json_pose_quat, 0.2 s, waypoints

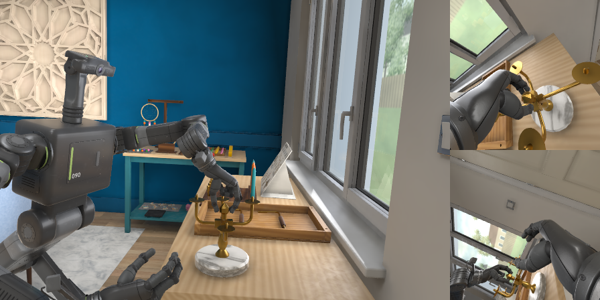R 584 -280 168, 11 90 42, 99 -15 5, 50, tips 15 14 125, 24 79 125, 6 79 125, -10 40 66, -21 39 59. L 592 57 181, 0 -1 -100, -86 -51 0, 30, tips 15 -24 125, 24 -69 125, 7 -69 125, -10 -41 64, -21 -39 58. Base. Camera 939 -850 499, -36 92 -14, 93 37 5
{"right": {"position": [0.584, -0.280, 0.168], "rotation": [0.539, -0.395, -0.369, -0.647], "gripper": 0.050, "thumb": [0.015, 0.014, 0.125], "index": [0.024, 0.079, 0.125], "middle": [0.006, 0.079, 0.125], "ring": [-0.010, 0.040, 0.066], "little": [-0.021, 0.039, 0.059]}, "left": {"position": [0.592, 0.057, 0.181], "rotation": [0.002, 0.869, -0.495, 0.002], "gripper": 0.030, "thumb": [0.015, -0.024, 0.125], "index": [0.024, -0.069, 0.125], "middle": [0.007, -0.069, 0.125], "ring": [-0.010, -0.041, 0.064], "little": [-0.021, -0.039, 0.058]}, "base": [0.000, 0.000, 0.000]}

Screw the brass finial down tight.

{"right": {"position": [0.584, -0.279, 0.168], "rotation": [0.541, -0.391, -0.369, -0.646], "gripper": 0.051, "index": [0.023, 0.080, 0.126], "middle": [0.007, 0.080, 0.125], "ring": [-0.010, 0.040, 0.065]}, "left": {"position": [0.591, 0.057, 0.178], "rotation": [0.003, 0.868, -0.496, 0.003], "gripper": 0.022, "thumb": [0.015, -0.027, 0.124], "index": [0.024, -0.065, 0.125], "middle": [0.007, -0.063, 0.125], "ring": [-0.010, -0.040, 0.066], "little": [-0.021, -0.039, 0.060]}}
